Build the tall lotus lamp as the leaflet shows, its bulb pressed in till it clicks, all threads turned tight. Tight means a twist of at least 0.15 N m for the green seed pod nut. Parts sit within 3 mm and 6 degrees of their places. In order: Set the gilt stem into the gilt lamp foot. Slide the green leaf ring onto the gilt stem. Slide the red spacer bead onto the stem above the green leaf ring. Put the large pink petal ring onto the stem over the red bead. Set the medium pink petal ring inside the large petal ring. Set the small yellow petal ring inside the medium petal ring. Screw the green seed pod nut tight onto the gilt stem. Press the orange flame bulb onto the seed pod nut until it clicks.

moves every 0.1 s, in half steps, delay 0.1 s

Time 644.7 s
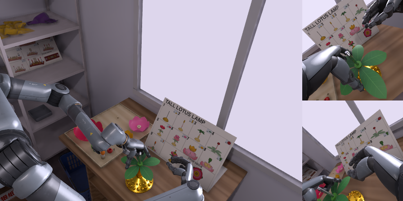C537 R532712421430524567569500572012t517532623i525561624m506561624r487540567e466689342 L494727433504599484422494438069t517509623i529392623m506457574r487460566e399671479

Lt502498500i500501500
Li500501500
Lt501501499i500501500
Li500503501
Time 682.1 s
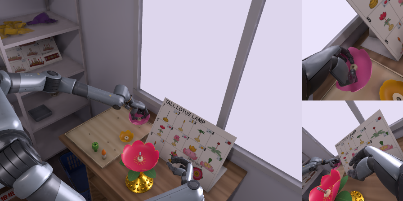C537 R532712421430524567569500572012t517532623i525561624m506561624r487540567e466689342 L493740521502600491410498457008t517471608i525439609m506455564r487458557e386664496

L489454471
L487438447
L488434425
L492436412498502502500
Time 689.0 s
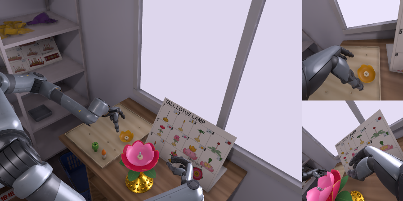C537 R532712421430524567569500572012t517532623i525561624m506561624r487540567e466689342 L467729497529595494490497401063t517508623i528400625m506456575r487460566e364672503

L500500500
hold
L500502500
L508518498
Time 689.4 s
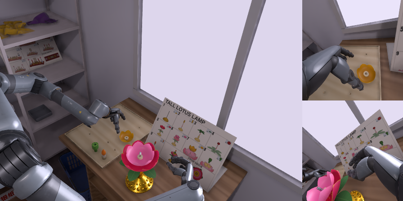C537 R532712421430524567569500572012t517532623i525561624m506561624r487540567e466689342 L467730497529595494490497401063t517508623i528400625m506456575r487460566e365672503

L518538497
L524554495
L524562495
L518562497e523518477
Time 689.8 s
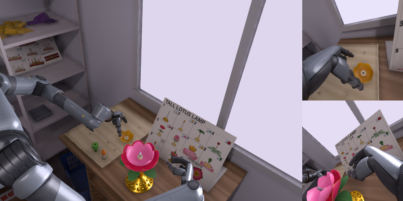C537 R532712421430524567569500572012t517532623i525561624m506561624r487540567e466689342 L470737497529595494490497401063t517508623i528400625m506456575r487460566e368675500

L514554497e519514481
L508540498
L502528500
L500514500
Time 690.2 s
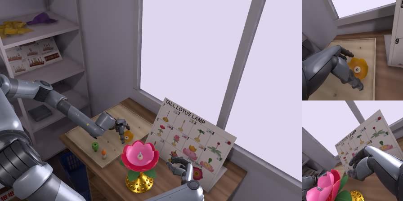C537 R532712421430524567570500572012t517532623i525561624m506561624r487540567e466689342 L474749496529595494490497401063t517508623i528400625m506456575r487460566e372679495

L498504500
hold
Lt500496500i500501500
Lt500494500i499503500
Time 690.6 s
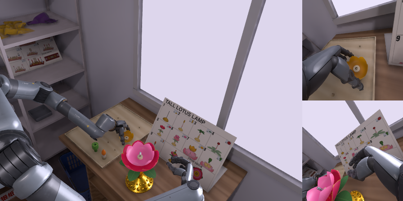C537 R532712421430524567569500572012t517532623i525561624m506561624r487540567e466689342 L474751496529595494490497401063t517508623i528400625m506456575r487460566e373679495

hold
Lt500496500i500503499
Lt500495500i500503500
Lt500495499i500503500
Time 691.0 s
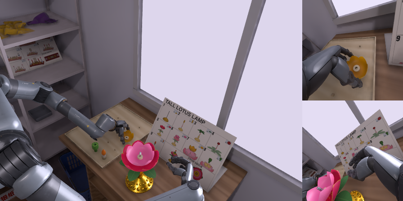C537 R532712421430524567569500572012t517532623i525561624m506561624r487540567e466689342 L474751496529595494490497401055t517501624i528404625m506456575r487460566e373679495

Lt500497499i500504500
Lt500501500
Lt500494501i500502500
Lt501490501i500504501m500500497r500500497
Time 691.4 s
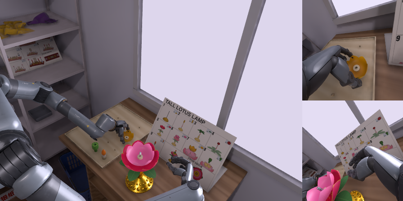C537 R532712421430524567569500572012t517532623i525561624m506561624r487540567e466689342 L474751496529595494490497401052t517500623i528407625m506456575r487460566e373679495

hold
L500498500t501490499i500506501m500500497r500500497
L500494502m500500497r500500497
L500490502m500500497r500500497
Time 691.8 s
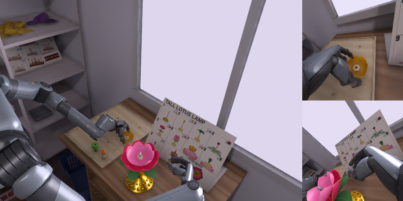C537 R532712421430524567569500572012t517532623i525561624m506561624r487540567e466689342 L474751496529595494490497401049t517497623i528406625m506456572r487460563e373679495

L500486502m500500497
L500480502t501493499m500500497r500499497
L500474502
L500466500m500500497
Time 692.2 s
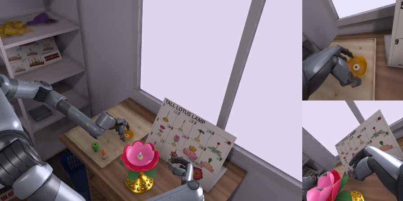C537 R532712421430524567569500572012t517532623i525561624m506561624r487540567e466689342 L474747496529595494490497401048t517495623i528404625m506456568r487459559e372678496

L500456500e497482514
L500448500e497478516
L500446500e497480514
L500466498e500488508
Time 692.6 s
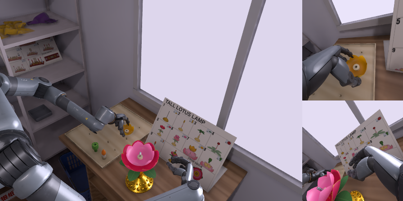C537 R532712421430524567569500572012t517532623i525561624m506561624r487540567e466689342 L474738496530595494490497401048t517495623i528404625m506456565r487459558e371675498

hold
hold
L500500500
L500494500
L502474494
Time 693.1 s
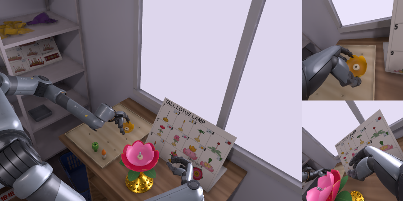C537 R532712421430524567569500572012t517532623i525561624m506561624r487540567e466689342 L474735496529595494490497401048t517495623i528404625m506456565r487459558e371674499

L505452484
L512434465502506498500
L517428447502514500500e520478505
L521430433502520500500e526474503
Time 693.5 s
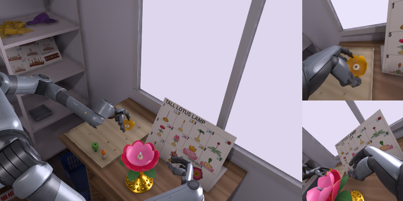C537 R532712421430524567569500572012t517532623i525561624m506561624r487540567e466689342 L475725492530595494488498401048t517495623i528404625m506456565r487459558e372672500

L524436425502526500500e530478498
L526444419502528500500e532482494
L528448417502530500500e534482492
L528452413502532500500e537482488
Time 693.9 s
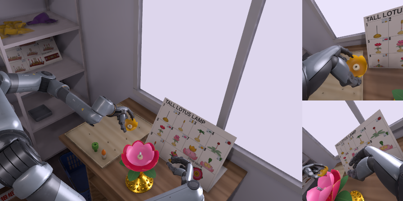C537 R532712421430524567569500572012t517532623i525561624m506561624r487540567e466689342 L480712476529595491471499404048t517495623i528404625m506456565r487459558e379667500

L528456413502532500500e537482486
L528458411502532498500e541484480
L528462411502532498500e543484476
L529466409502528500500e546486470
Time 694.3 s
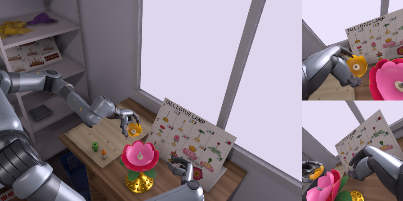C537 R532712421430524567569500572012t517532623i525561624m506561624r487540567e466689342 L486702457526596486449501414048t517495623i528404625m506456565r487459558e387663496

L529472409502524500500e548486464
L528482413500520500500e546488462
L526494421500514500500
L517510445
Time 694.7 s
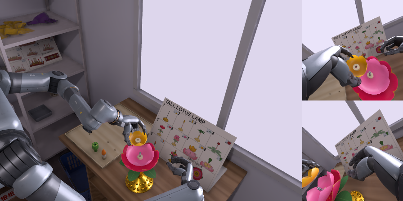C537 R532712421430524567569500572012t517532623i525561624m506561624r487540567e466689342 L492696438523596483434502425048t517495623i528404625m506456565r487459558e398660489

L507520470500502498500
L502516490
hold
hold
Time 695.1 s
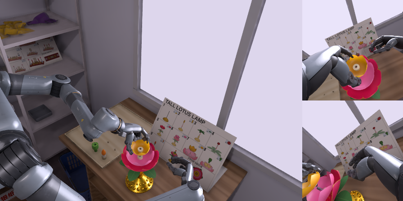C537 R532712421430524567570500572012t517532623i525561624m506561624r487540567e466689342 L495699429523596482431503427048t517495623i528404625m506456565r487459558e401661484

hold
L498508502498500500500
L498516504496500500500
L498514504
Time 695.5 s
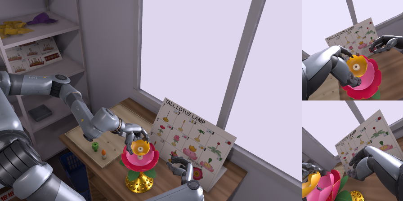C537 R532712421430524567569500572012t517532623i525561624m506561624r487540567e466689342 L495699430523596482431503427048t517495623i528404625m506456565r487459558e401662484

L500510502
L500510500
L500510500
hold
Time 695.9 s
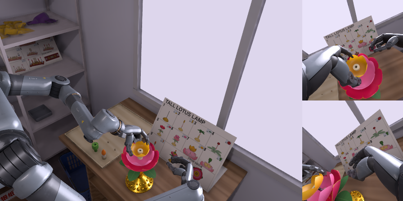C537 R532712421430524567569500572012t517532623i525561624m506561624r487540567e466689342 L495702430523595480431502427048t517495623i528404625m506456565r487459558e400663484

hold
L498500500
hold
hold
hold
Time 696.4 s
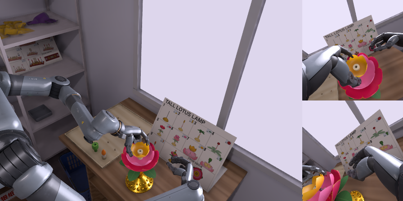C537 R532712421430524567569500572012t517532623i525561624m506561624r487540567e466689342 L494703430523595480431502427048t517495623i528404625m506456565r487459558e400663484

L500510500
L500522500
L500526500
L500520500t500497500i499506501e498502500
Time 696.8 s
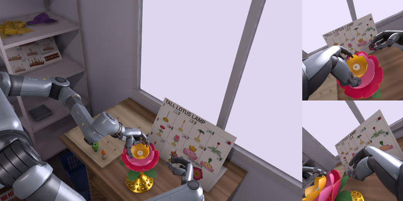C537 R532712421430524567569500572012t517532623i525561624m506561624r487540567e466689342 L494706430523595480431501427048t517495623i528404625m506456565r487459558e400664484

L500510500t500499500i500502500
Lt500501500i500499500
Lt500501500i500499500
Lt500502500i500498500
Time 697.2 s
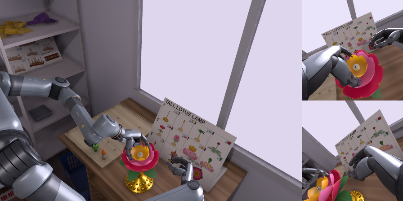C537 R532712421430524567569500572012t517532623i525561624m506561624r487540567e466689342 L495708430523595481431502427050t517496623i528402625m506456565r487459558e400665484

Lt500503501
Lt500503501i500498501
Li500498500
Lt500504500i500497500
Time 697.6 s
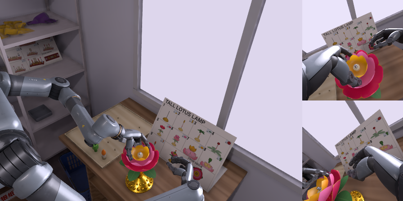C537 R532712421430524567569500572012t517532623i525561624m506561624r487540567e466689342 L495708430523595480431502427052t517497624i528401626m506456565r487459558e400665484

hold
Lt500504499
Lt499505499i500497499
hold
Lt499506499i500497498
hold
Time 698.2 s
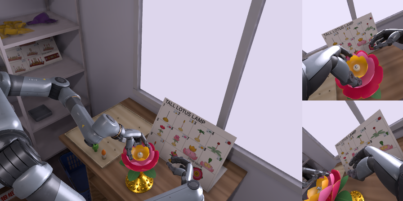C537 R532712421430524567569500572012t517532623i525561624m506561624r487540567e466689342 L495708430523595481432502427053t517498624i528401626m506456565r487459558e400665484

Lt499506499i500495498
Li500495497
L496494498t499506499i500494497
L496474498i501494496
L498454498i501493496
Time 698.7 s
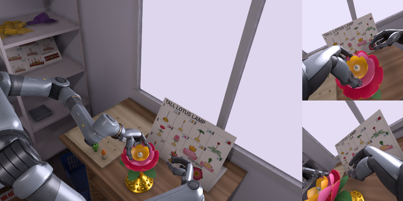C537 R532712421430524567569500572012t517532623i525561624m506561624r487540567e466689342 L495706430523595480432502427055t517500623i528401626m506456565r487459558e400664484

L500444500t500504500i500497498m500500502r500500502
L500452500t501501501i500503501m500501505r500501505
L500474500i499507502m500501507r500501506
Lm500500506r500501505e502490504
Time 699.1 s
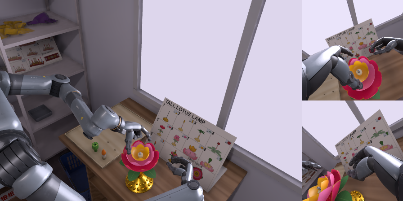C537 R532712421430524567569500572012t517532623i525561624m506561624r487540567e466689342 L495696430523595480431502427061t517505623i529398624m506457569r487459562e401661484

Lm500499504r500500503
Lm500499503r500500502
Lm500500502
Lt500502500i500498500m500500510
Lt500505499i501495500m500490530
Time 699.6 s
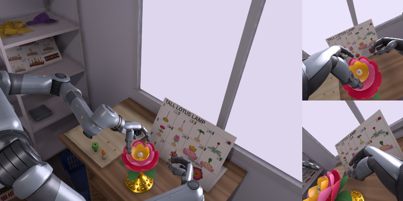C537 R532712421430524567569500572012t517532623i525561624m506561624r487540567e466689342 L495696430523595480431502427059t517505623i528402625m506456575r487460566e401660485

Lt500507499i501493499m500462546
Lt500506499i501494499m500446540
Lt500504499m500449520
Lm500469503
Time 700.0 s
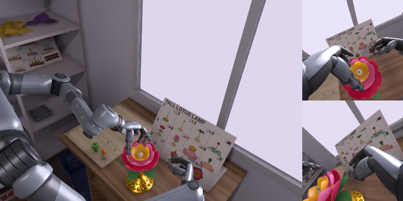C537 R532712421430524567569500572012t517532623i525561624m506561624r487540567e466689342 L495696430523595480431502427085t517511622i529395624m506425621r487460566e401660485

Lm500486499
hold
L490502507t500494502i500505502m500505500
L469508524502502502500t500489502i499510502m500511500
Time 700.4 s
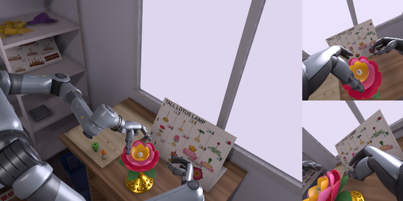C537 R532712421430524567569500572012t517532623i525561624m506561624r487540567e466689342 L495696430523595480431502427096t517513622i529394623m506394625r487460566e401660485

L446514543506506504500t500484501i499511501m500511499
L427518556508510506500t500487500i499511500m500511500e439502557
L419520562508512508500t500491499i499509499m500512500e429494563
L417522564510512508500t500490500i499510500m500512500
